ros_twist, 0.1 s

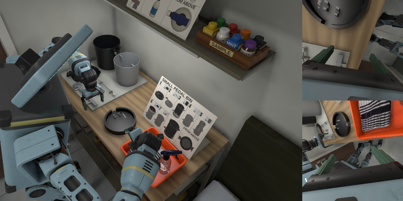R 363 -243 255, -6 64 -77, 13 -76 -64, 110. L 307 209 100, -3 -10 -99, -96 -26 6, 110. Base. Camera 123 -787 1137, 36 60 -72, 88 -47 5

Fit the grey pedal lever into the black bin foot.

right_twist: {linear: {x: 0.000, y: 0.000, z: 0.000}, angular: {x: 0.00, y: 0.00, z: 0.00}}
right_gripper: {position: 0.110}
left_twist: {linear: {x: -0.007, y: 0.046, z: -0.005}, angular: {x: 0.27, y: -0.17, z: -0.10}}
left_gripper: {position: 0.110}
cmd_vel: {linear: {x: 0.000, y: 0.000}, angular: {z: 0.00}}
